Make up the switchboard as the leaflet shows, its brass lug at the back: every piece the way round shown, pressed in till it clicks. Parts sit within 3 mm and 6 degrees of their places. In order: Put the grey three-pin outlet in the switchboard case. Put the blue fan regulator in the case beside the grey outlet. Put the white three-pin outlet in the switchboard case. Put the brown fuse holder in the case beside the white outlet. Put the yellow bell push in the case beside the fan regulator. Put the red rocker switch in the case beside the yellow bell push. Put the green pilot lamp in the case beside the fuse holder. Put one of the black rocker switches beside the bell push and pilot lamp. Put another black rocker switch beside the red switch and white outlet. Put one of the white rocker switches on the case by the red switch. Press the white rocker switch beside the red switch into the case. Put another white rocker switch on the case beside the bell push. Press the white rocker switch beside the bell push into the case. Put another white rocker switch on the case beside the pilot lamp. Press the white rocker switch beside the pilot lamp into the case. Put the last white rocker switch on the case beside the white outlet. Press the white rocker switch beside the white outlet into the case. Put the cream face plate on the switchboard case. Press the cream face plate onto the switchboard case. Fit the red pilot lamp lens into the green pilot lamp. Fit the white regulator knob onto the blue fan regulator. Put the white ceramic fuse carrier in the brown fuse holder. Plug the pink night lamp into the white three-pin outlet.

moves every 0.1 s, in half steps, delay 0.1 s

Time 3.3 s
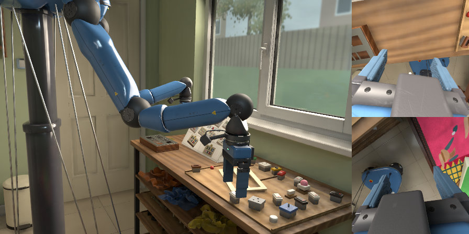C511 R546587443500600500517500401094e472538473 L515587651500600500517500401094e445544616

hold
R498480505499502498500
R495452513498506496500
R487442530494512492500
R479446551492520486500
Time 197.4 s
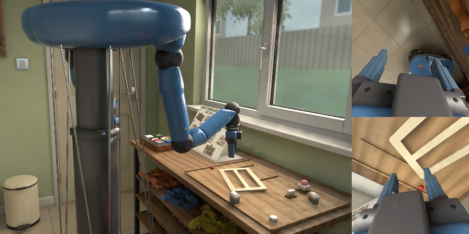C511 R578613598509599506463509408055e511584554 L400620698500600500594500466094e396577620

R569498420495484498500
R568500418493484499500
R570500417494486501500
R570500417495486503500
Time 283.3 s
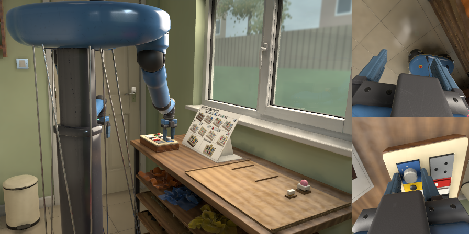C511 R492622702500600500414500449043e484550623 L382620705500600500594500466094e378577627

R516458477
R537468450
R553480429500500500500
R563490421502500499500
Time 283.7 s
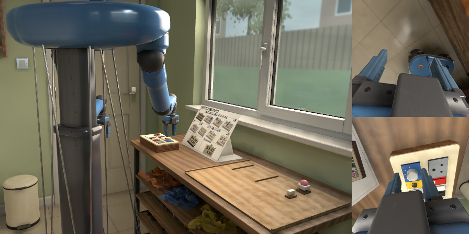C511 R496614696500600500414500449043e485557617 L382620706500600500594500466094e378577627

R565498417
R566500415500500500500
R566500415502502499500
R566502415
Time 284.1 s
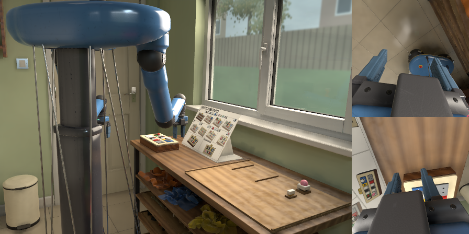C511 R510613679500600502414501449043e490570602 L382620705500600500594500466094e378577627

R566502415501500497500
R566502415501500497500
R567502416503500497500
R567500416
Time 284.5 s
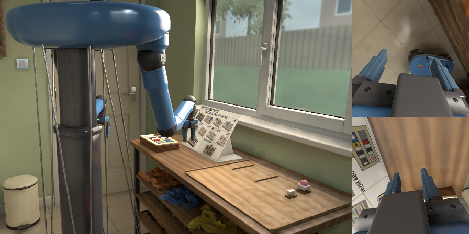C511 R524613660501600504414503450043e493577587 L382620705500600500594500466094e378577627

R566500415501502497500
R565500417501502497500
R565500417500500496500
R566500415500500496500
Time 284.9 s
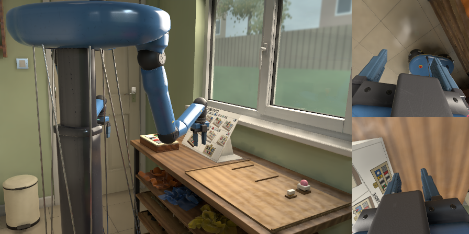C511 R539613642503600506414506450043e494581576 L382620705500600500594500466094e378577627

R566500415498502496500
R567500416
R565500417498500496500
R565500415497500497500
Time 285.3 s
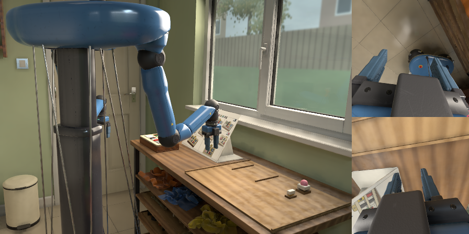C511 R554613623505600506413508451043e496583568 L382620705500600500594500466094e378577627

R566500415
R566500415497502497500
R565500415
R565500415496500500500
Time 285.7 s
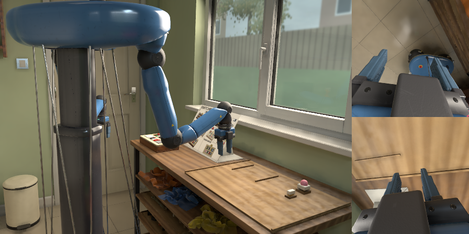C511 R568613604507600505413508451043e499583564 L382620705500600500594500466094e378577627

R565500417
R565498417496500502500
R565498415496502502500
R565500415496502502500
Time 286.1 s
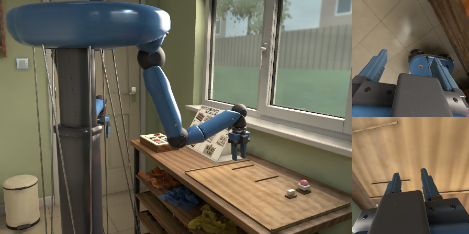C511 R583613585506600503413507451043e507581560 L382620705500600500594500466094e378577627

R565500415497500503500
R565498415497500503500
R565498415497500503500
R565498415
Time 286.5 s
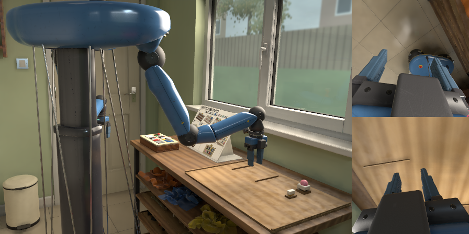C511 R597613566503600501413503451043e519576556 L382620705500600500594500466094e378577627

R564498418499502503500
R562500419
R561502421
R558504425498500501500
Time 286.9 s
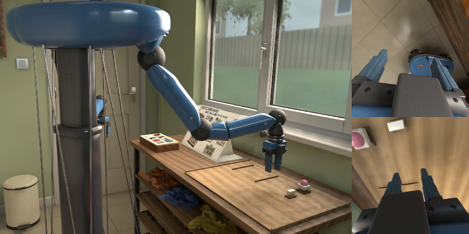C511 R611613548500600500412501452043e532568549 L382620705500600500594500466094e378577627

R551508435
R541516450
R525516469
R509508487
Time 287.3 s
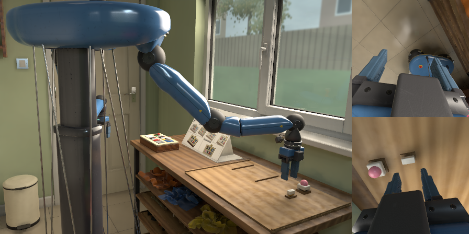C511 R622616533499600500412499452043e543557543 L382620705500600500594500466094e378577627

hold
hold
hold
R503520501
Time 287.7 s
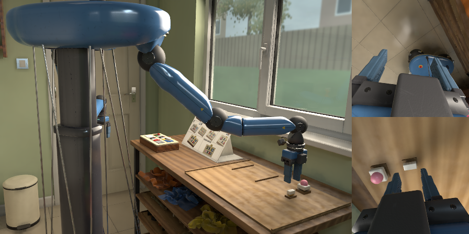C511 R624617531500600500412500452043e544556542 L382620705500600500594500466094e378577627

R504540500
R504544498
R502538499
R500532500
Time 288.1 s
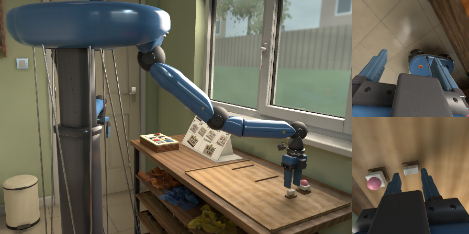C511 R624624531500600500412500452043e546554542 L382620705500600500594500466094e378577627

R498526501
R498516501
hold
hold
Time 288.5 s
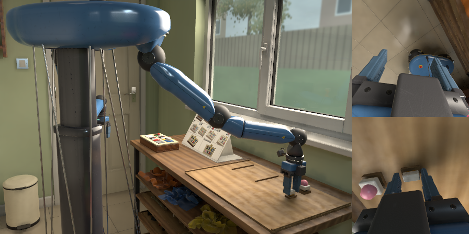C511 R624630531500600500412500452043e547553542 L382620705500600500594500466094e378577627

hold
R499500498500500500460
R499500498500500500460
R500498500500500500460
hold
R500500500500500500463
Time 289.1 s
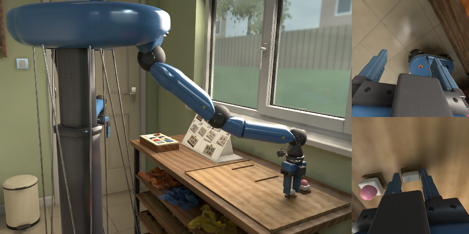C511 R624629531500600500412500452037e547553541 L382620705500600500594500466094e378577627

hold
R500496500
R500476500502500499500
R501452502
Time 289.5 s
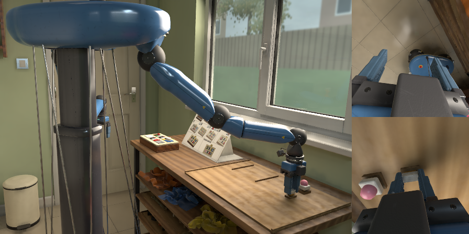C511 R624629531500600500412500452033e547553542 L382620705500600500594500466094e378577627

R495432509501500497500
R482424519499500498500
R466432536499500498500
R453448555499500498500
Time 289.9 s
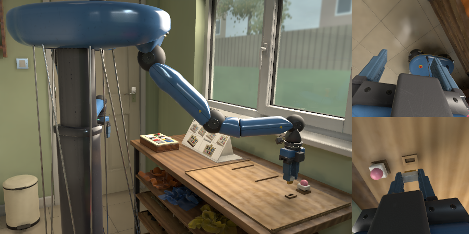C511 R622614534502600500412502452033e542558543 L382620705500600500594500466094e378577627

R441468569500500496500
R434484577502498495500
R429494581502498495500
R430498583502500495500
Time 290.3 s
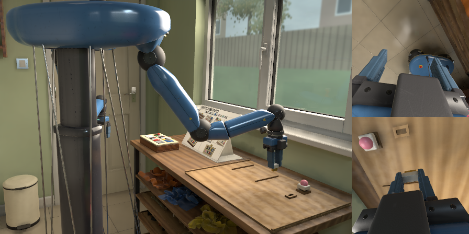C511 R608607550507600500413506451033e530570549 L382620705500600500594500466094e378577627

R430500583502500495500
R430502583504500494500
R428502584504500494500
R428500584505498496500
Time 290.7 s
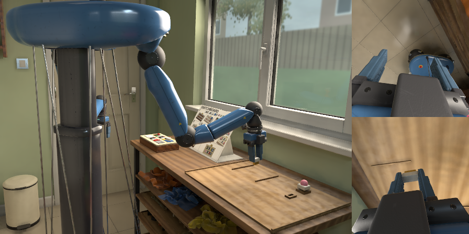C511 R593607568512599502413511451033e514578555 L382620705500600500594500466094e378577627

R430500583505498497500
R430500583505500497500
R428500584505500497500
R428500584506498499500
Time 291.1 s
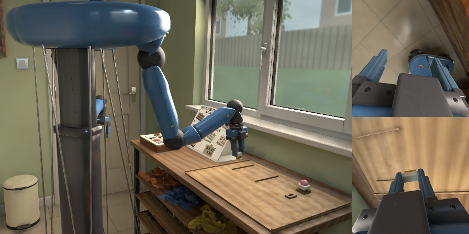C511 R577607586515599505414516451033e502583559 L382620705500600500594500466094e378577627

R430500583507498501500
R428500584
R428500584505500502500
R428500584506498504500
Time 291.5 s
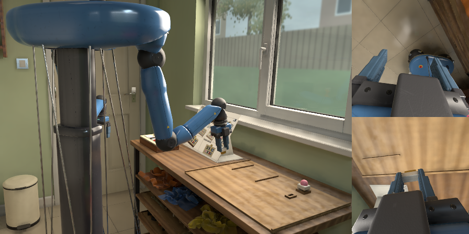C511 R561607605515598509415517451033e493584560 L382620705500600500594500466094e378577627

R428500584507498506500
R428500584
R428500584504500505500
R426500584505498506500
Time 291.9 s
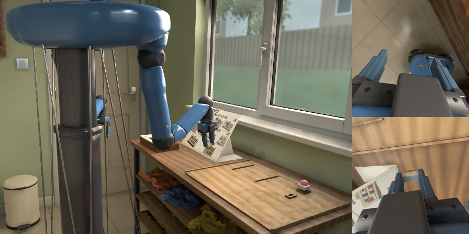C511 R545607623513598512414517451033e489585563 L382620705500600500594500466094e378577627

R428498584
R428498584503500505500
R426500583501500506500
R427500582499498507500
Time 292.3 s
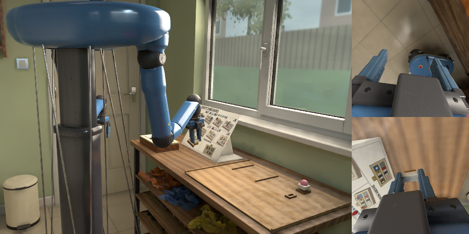C511 R529607641509599514414515451033e488584569 L382620705500600500594500466094e378577627

R427498582499498507500
R428498584499500507500
R427500582496500506500
R427498582495498504500
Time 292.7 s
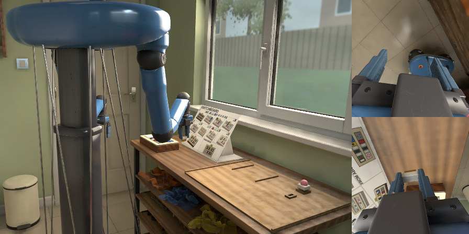C511 R513607659504599512414510450033e488581581 L382620705500600500594500466094e378577627

R427498582495498504500
R429498581495500504500
R429498581495500503500
R427498580495498503500
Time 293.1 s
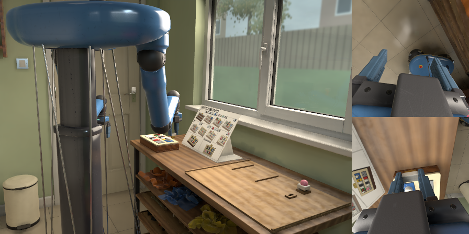C511 R497607677502600507414505449033e485574596 L382620705500600500594500466094e378577627

R428498579495498503500
R430498578495500503500
R438498570496500500500
R451496556496500500500
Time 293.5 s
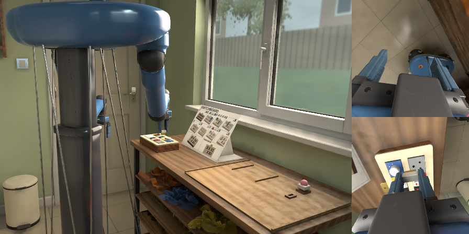C511 R481607694500600502414501449033e480562612 L382620706500600500594500466094e378577627

R473496532
hold
hold
hold
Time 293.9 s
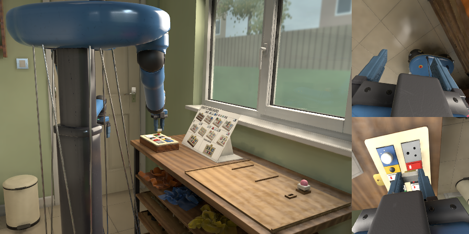C511 R476607700500600500414500449033e476554620 L382620706500600500594500466094e378577627

hold
R500500500
hold
R501502502
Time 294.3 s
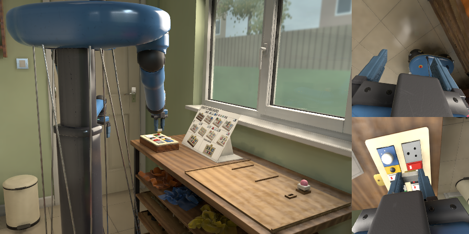C511 R476607700500600500414500449033e477554620 L382620705500600500594500466094e378577627

hold
hold
hold
R499498498 B501501500
B505503500
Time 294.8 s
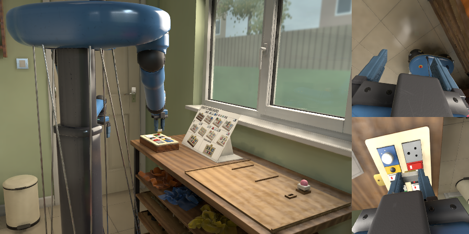C511 R477607700500600500414500449033e477554620 L382620705500600500594500466094e378577627

B511506500
B518510500
B523513500
B526515500
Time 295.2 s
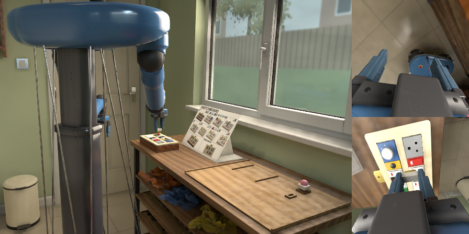C511 R476606705500600501414501449033e476554625 L381620710500600500594500466094e377577632

B528516500
B530517500
B530517500
B528516500
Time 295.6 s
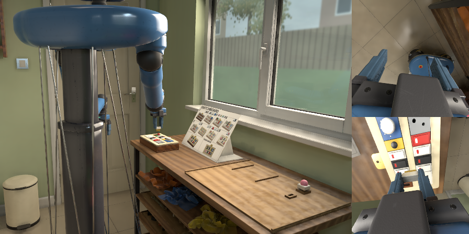C511 R473607719500600500414500449033e473554639 L379620725500600500594500466094e374577646

B526515500
B523513500
B518510500
B513507500
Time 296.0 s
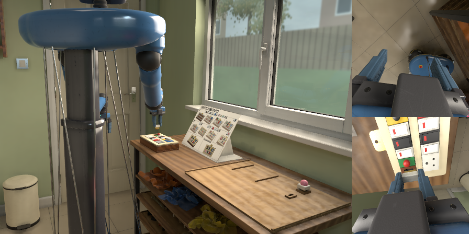C511 R471607733500600500414500449033e471554653 L376621738500600500594500466094e372577660

B508504500
hold
hold
R501512497
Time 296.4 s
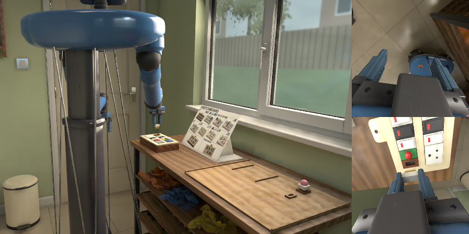C511 R470607737500600500414500449033e470554657 L376621743500600500594500466094e371577664

R502528499
R501530502
R501524502
R501512502
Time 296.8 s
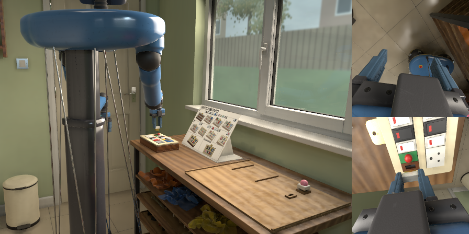C511 R470612737500600500414500449033e470554657 L376620742500600500594500466094e371577664

hold
hold
R499498498
R499500498
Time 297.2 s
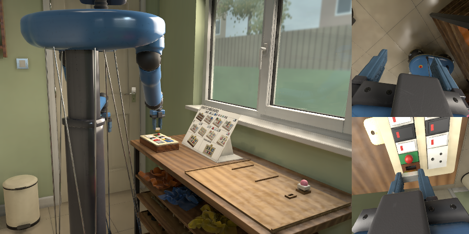C511 R471613737500600500414500449033e471554657 L376620742500600500594500466094e371577664

R499508498498500501500
R499516498
R499518498
R499518498
